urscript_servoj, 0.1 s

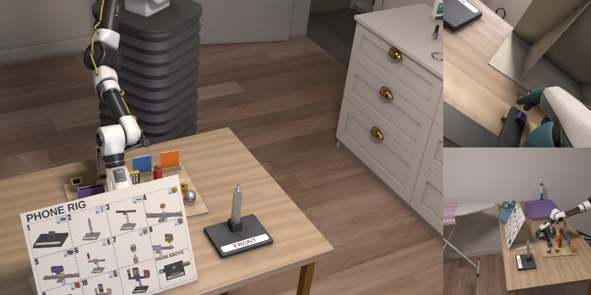R joints 17 42 46 36 -37 8, 418 -661 39, 0 0 -100, 83 -56 0, 96, tips 15 -13 123, 24 106 124, 6 106 125, -10 40 66, -21 39 60. Torso joints 454. Base. Camera 1453 -1814 1373, -43 69 -58, 83 56 5
servoj([0.3051, 0.7280, 0.7957, 0.6335, -0.6409, 0.1418])
rq_move(0)
set_thumb([0.015, -0.013, 0.123])
set_index([0.024, 0.106, 0.124])
set_middle([0.006, 0.106, 0.125])
set_ring([-0.010, 0.040, 0.066])
set_little([-0.021, 0.039, 0.060])
set_torso([0.454])
set_base([0.000, 0.000, 0.0000])

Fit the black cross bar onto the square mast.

servoj([0.3317, 0.7131, 0.7475, 0.6319, -0.6178, 0.1138])
set_thumb([0.015, -0.012, 0.123])
set_middle([0.006, 0.107, 0.125])
set_little([-0.021, 0.039, 0.059])
set_base([0.000, 0.000, -0.0001])
